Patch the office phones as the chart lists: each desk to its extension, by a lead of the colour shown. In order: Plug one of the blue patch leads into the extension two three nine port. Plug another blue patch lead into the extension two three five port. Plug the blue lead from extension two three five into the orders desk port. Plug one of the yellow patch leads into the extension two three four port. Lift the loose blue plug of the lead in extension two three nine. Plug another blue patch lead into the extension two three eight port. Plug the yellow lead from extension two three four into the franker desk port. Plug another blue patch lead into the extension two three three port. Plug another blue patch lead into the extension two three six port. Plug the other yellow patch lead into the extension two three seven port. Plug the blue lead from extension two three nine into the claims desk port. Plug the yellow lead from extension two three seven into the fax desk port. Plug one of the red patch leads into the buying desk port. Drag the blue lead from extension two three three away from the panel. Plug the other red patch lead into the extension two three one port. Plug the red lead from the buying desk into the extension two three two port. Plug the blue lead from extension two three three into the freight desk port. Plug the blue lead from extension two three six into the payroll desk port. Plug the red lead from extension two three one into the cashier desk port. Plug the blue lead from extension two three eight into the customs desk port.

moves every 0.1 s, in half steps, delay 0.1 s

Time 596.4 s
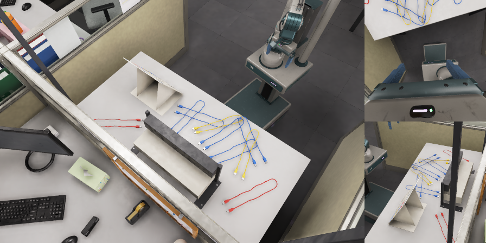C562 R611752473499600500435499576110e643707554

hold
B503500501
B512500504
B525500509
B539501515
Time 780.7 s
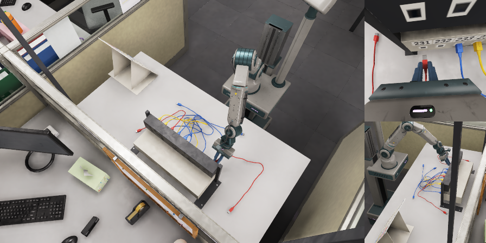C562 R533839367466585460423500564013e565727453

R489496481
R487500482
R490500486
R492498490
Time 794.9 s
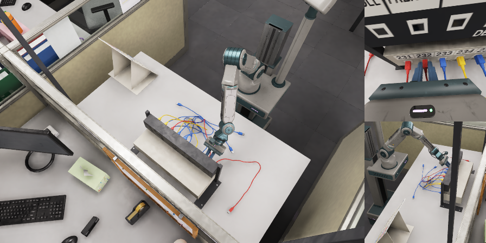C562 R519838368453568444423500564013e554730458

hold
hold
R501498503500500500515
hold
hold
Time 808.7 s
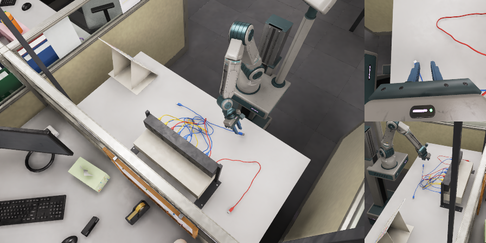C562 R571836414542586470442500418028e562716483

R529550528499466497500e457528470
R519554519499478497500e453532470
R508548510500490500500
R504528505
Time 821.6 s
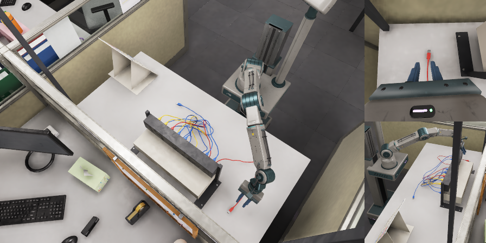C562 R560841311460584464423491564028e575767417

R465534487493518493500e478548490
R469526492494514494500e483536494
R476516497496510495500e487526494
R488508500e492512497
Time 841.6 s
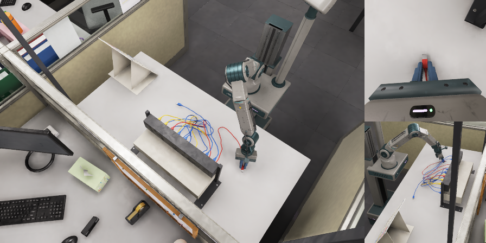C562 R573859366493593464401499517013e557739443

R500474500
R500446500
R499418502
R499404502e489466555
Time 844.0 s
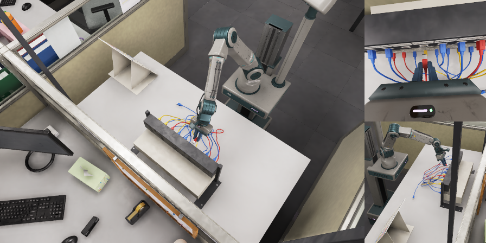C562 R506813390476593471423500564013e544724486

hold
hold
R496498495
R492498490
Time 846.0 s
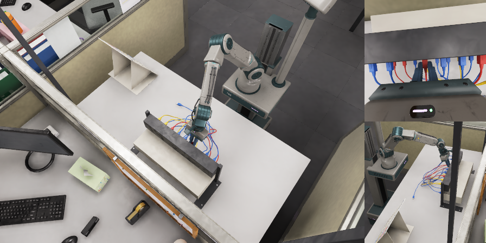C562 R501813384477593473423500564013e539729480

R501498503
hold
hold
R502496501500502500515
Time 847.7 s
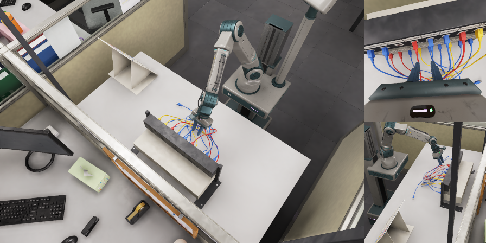C562 R505807401471592474432500573028e552719491

R469530585498540503500
R472530584498540503500
R472532584498538503500
R472532584500538504500
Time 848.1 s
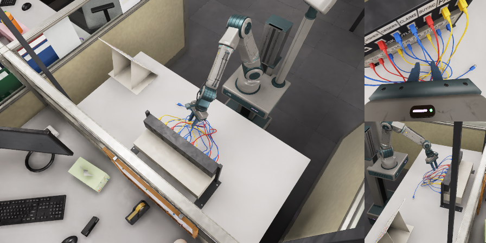C562 R499813418462591481455500589028e560714494

R472530584498540506500
R473530583498540506500e510496504
R472528584500540504500
R471530586500538504500
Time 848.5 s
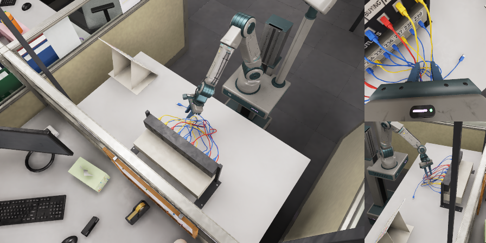C562 R494819435455589491481500598028e565713494

R472530584501538506500
R474530585501538506500
R474530585501540506500
R476530586501540506500
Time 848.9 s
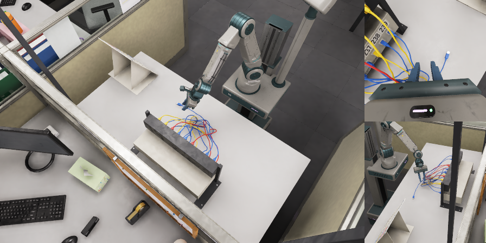C562 R488826453451587504509500600028e564713494

R475532584501538506500
R475538584502538504500
R478548579502536504500
R484564554502526504500e444528495
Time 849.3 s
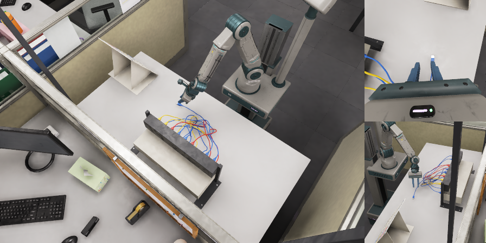C562 R483833471452586518535500594028e559715493

R493576529501514503500
R497570512
R499554502
R500530500
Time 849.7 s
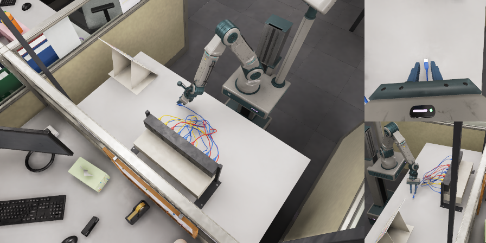C562 R481846476452585523544500590028e547721491

hold
hold
hold
R500510500
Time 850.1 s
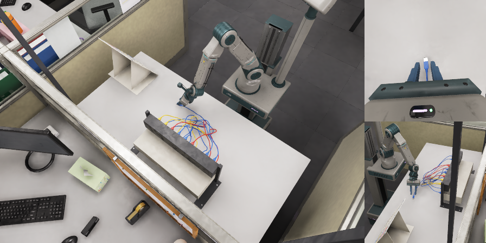C562 R481850476452585523544500590028e544723490

R502522501
R502530501
R501530503
R499526502
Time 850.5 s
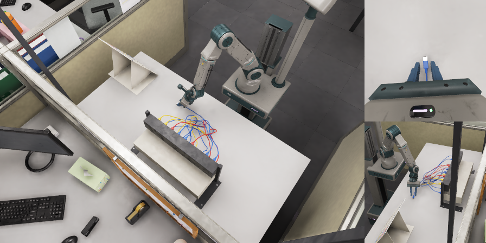C562 R482854477452585523544500590028e542725489

R499524502
R500514500
R500506500501500498500
hold
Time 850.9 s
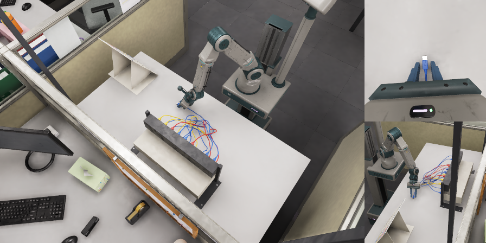C562 R481858477452585523544500590028e538728488

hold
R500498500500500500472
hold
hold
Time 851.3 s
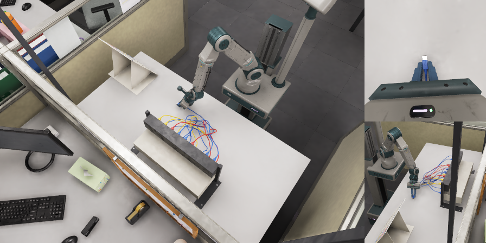C562 R481858477453585523544500590013e538728488

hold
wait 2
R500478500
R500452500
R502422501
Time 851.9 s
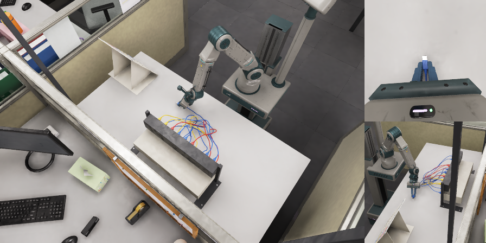C562 R481855477453585523544500590013e539727488

R505408496500498500500
R511406479500490500500
R520416458500480500500
R529438436500472500500
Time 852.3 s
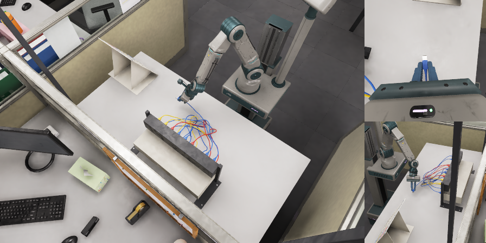C562 R483837474451585521540500592013e553718492

R537458424500466500500
R541472417500462500500
R541474414500460500500
R542476415500460500500
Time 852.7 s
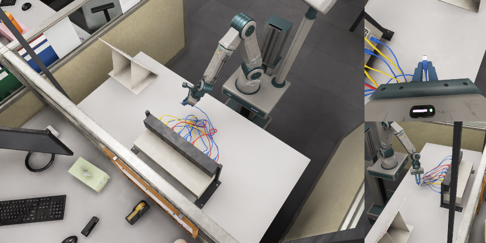C562 R491828458448585509516500599013e565713492

R542474415500462500500
R542474415500462500500e521492501
R542474415500462500500
R543476418498462499500
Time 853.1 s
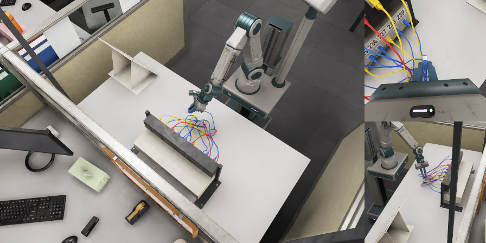C562 R499823441447585494488499599013e571711492

R545476415498460499500
R543474414500460500500
R543474414500460500500
R544474416498462499500
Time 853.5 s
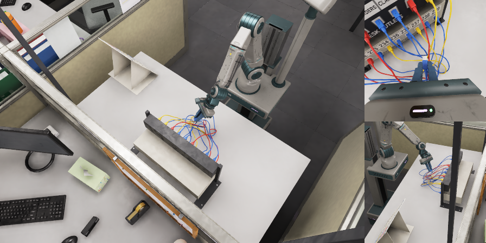C562 R508818423451585480461499592013e574710491

R546474418498462499500
R546476418500462500500e485504498
R542476415500462500500e474508496
R532480413498464499500e460514489
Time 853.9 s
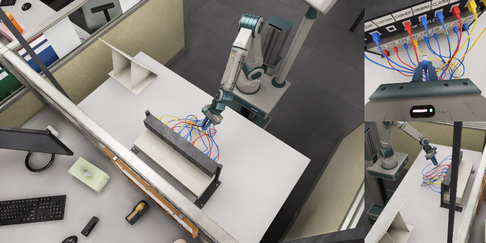C562 R518812406458585468438499578013e573711490

R518486412498468499500e446520480
R494496420498478499500e437526472
R475504432500488500500e439530466
R469510449e449528468
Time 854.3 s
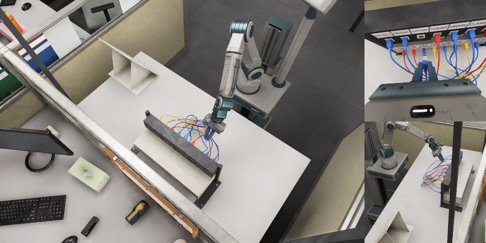C562 R519810389466585460424500565013e563714486

R470510462e462524474
R480506480e478514486
hold
hold
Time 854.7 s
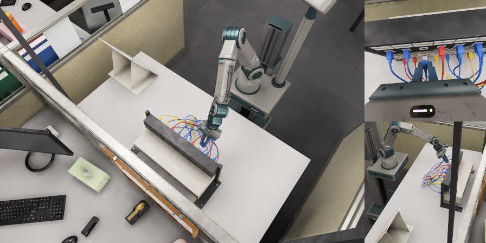C562 R514812382466585460423500564013e554719481

hold
R498498496504500498500
R497498493507500493500
R495498492510500492500
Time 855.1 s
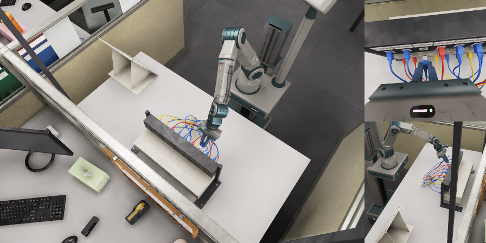C562 R514812382466585460423499564013e554720480

R494498491509498494500
R493498488505498496500
R491500487
R490500489
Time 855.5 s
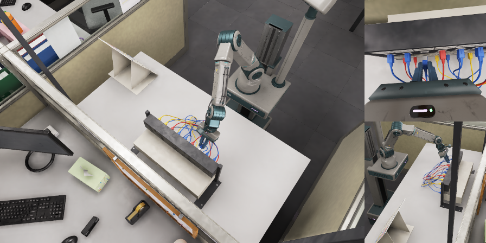C562 R513812380471589465423499564013e549723479

R492500490
R493498493
R493500493
R494500491
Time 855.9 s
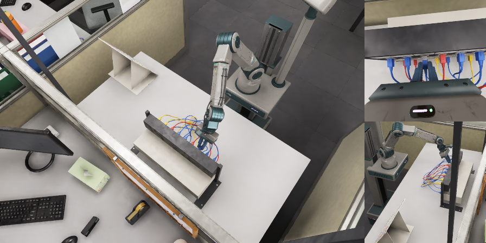C562 R511812378471589465423499564013e547724477

R491498487500500500500
R490498486
R488498485
R488500485
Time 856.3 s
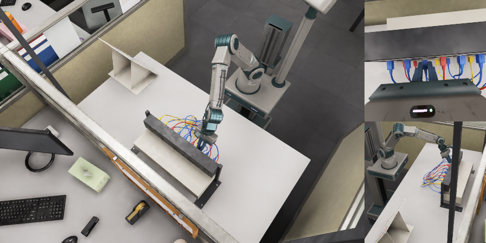C562 R510812377471590467423499564013e546726476

R487500482
R488500485
hold
R498498496
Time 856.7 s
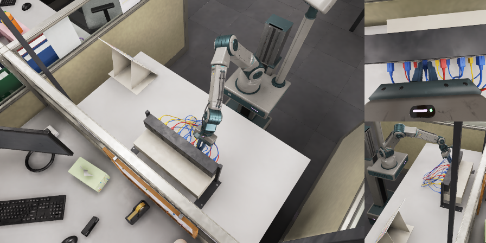C562 R509812376471590467423499564013e545727475

R502498501
R503498502
hold
hold
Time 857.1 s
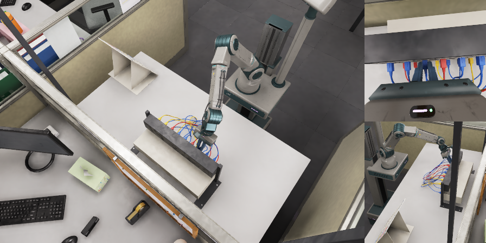C562 R509812376471589466423499564013e546726475

R502498501500500500522
hold
hold
hold
hold
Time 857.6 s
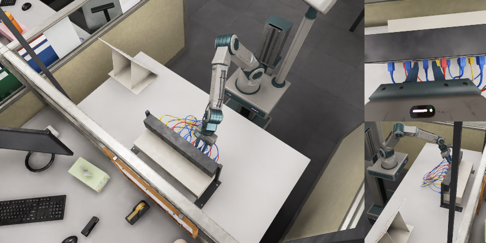C562 R510812376471589466423499564035e546726475

hold
R506492509
R518478521
R525464539499502502500
R524460558501506503500
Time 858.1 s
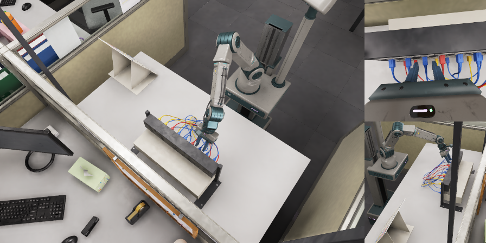C562 R512809379471589466423499564035e548724477

R502468575501514506500e553460551
R473482587502522508500e550468544
R447496594502530511500e548474533
R437502595503532514500e544478521
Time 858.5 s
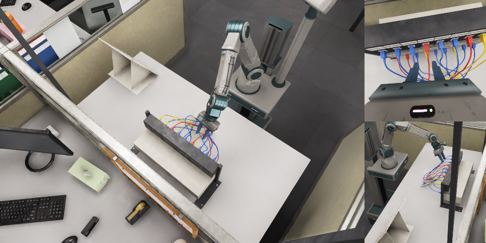C562 R510803395463588470431496572035e558716487

R436504597505534515500e537484516
R435504598506534513500
R435502598506534513500
R436502597506532513500
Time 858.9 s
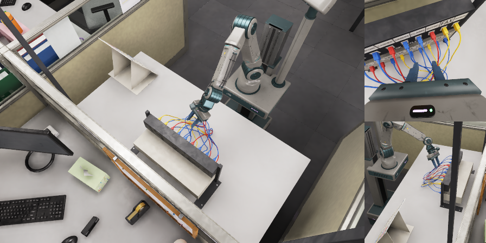C562 R497804415449584483451488586035e566713491

R438502598507532512500
R438502598510532511500
R439502599510532511500
R439504599510532511500
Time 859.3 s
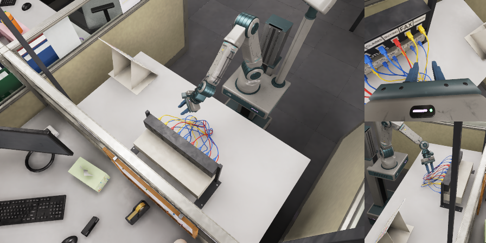C562 R484804435440580500473480594035e568712492

R439502599510532511500
R439502599510532511500e471508508
R441502600511532509500
R441502600512532508500
